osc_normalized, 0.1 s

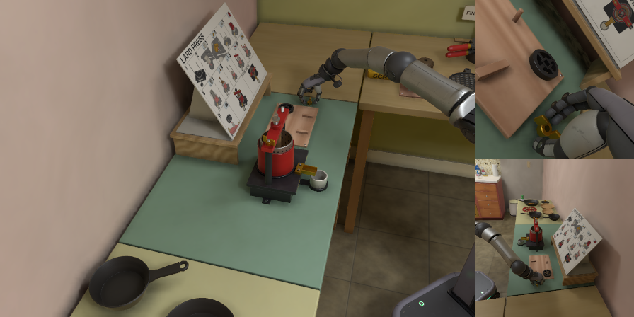R 168 -769 14, 0 0 -100, 76 -65 0, 28, tips 12 19 104, 20 59 105, 5 60 105, -8 34 56. Base. Camera 1021 376 943, -33 -69 -65, -88 46 -5

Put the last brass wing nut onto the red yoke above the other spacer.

[0.000, 0.000, 0.000, 0.000, 0.000, 0.000, 0.43, 0.001, 0.024, -0.001, -0.001, -0.021, -0.001, 0.000, -0.024, -0.001, 0.000, 0.000, 0.000, 0.000, 0.000, 0.000]
